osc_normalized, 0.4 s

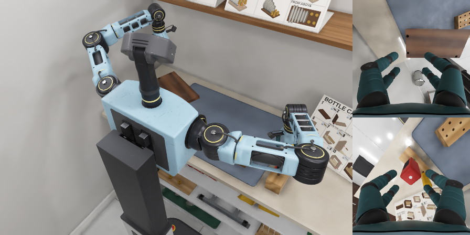R 412 -373 253, 0 0 -100, 71 71 0, 56, tips 19 -36 131, 19 36 131, -19 36 131, -19 -36 131. L 484 329 449, 1 -1 -100, -38 -92 1, 51, tips 19 33 131, 19 -33 131, -19 -33 132, -19 33 131. Base. Camera -461 -561 1291, 53 47 -71, 60 -79 -8

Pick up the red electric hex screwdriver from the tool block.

[0.003, -0.016, -0.280, 0.023, 0.004, -0.001, 0.00, 0.000, 0.000, 0.000, 0.000, 0.000, 0.000, 0.000, 0.000, 0.000, 0.000, 0.000, 0.000, 0.000, 0.000, 0.000, 0.000, 0.000, 0.000, 0.09, 0.000, 0.000, 0.000, 0.000, 0.000, 0.000, 0.000, 0.000, 0.000, 0.000, 0.000, 0.000, 0.000, 0.000, 0.000]
